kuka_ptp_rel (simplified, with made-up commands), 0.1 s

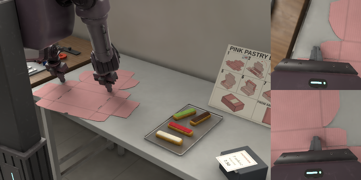R joints 18 -3 -44 56 4 -55 38, 514 12 18, 34 2 -94, 3 -100 -1, 0. L joints 2 -1 14 72 -4 -54 -9, 505 308 15, 35 2 -94, 4 -100 -1, 0. Torso joints 930. Base. Camera -762 -817 836, 77 41 -48, 46 -89 -2

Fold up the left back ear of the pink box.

R: PTP_REL {A1 0.07, A2 0.41, A3 0.47, A4 0.08, A5 -0.41, A6 0.12, A7 -0.22}
L: PTP_REL {A1 0.45, A2 -0.14, A3 -0.91, A4 -0.52, A5 0.86, A6 0.09, A7 0.11}
L: GRIP(5.0)
